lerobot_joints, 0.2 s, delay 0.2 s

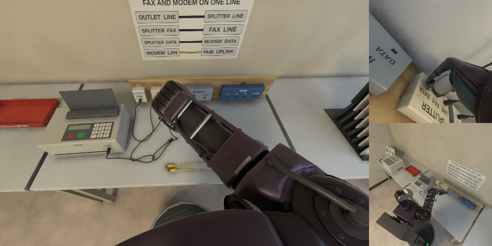R joints 81 -19 146 57 -30 -16 72, 675 -153 62, 98 -7 -20, -20 6 -98, 0, tips 8 32 103, 13 47 106, 5 39 52, -8 36 47, -18 35 42. Torso joints 686. Base. Head -19 55. Camera 113 -22 657, 54 -18 -82, -32 -95 0
{"j1.pos": 81.2, "j2.pos": -18.7, "j3.pos": 145.9, "j4.pos": 57.1, "j5.pos": -30.5, "j6.pos": -15.7, "j7.pos": 72.0, "grip.pos": 0, "thumb_x.pos": 7.9, "thumb_y.pos": 32.2, "thumb_z.pos": 103.2, "index_x.pos": 13.3, "index_y.pos": 47.2, "index_z.pos": 106.5, "middle_x.pos": 5.2, "middle_y.pos": 38.7, "middle_z.pos": 52.5, "ring_x.pos": -8.5, "ring_y.pos": 36.2, "ring_z.pos": 47.2, "little_x.pos": -18.3, "little_y.pos": 35.2, "little_z.pos": 42.4, "t1.pos": 686.4, "forward.pos": 0.0, "left.pos": 0.0, "turn_left.pos": 0.0, "pan.pos": -18.7, "tilt.pos": 55.2}

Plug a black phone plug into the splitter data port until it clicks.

{"j1.pos": 81.8, "j2.pos": -20.5, "j3.pos": 144.2, "j4.pos": 60.1, "j5.pos": -27.9, "j6.pos": -17.3, "j7.pos": 71.4, "grip.pos": 0, "thumb_x.pos": 16.3, "thumb_y.pos": 62.6, "thumb_z.pos": 87.4, "index_x.pos": 21.5, "index_y.pos": 10.8, "index_z.pos": 84.4, "middle_x.pos": 5.2, "middle_y.pos": 37.5, "middle_z.pos": 53.3, "ring_x.pos": -8.7, "ring_y.pos": 35.4, "ring_z.pos": 47.1, "little_x.pos": -17.9, "little_y.pos": 34.7, "little_z.pos": 42.7, "t1.pos": 686.4, "forward.pos": 0.3, "left.pos": -0.1, "turn_left.pos": 0.0, "pan.pos": -18.7, "tilt.pos": 55.2}
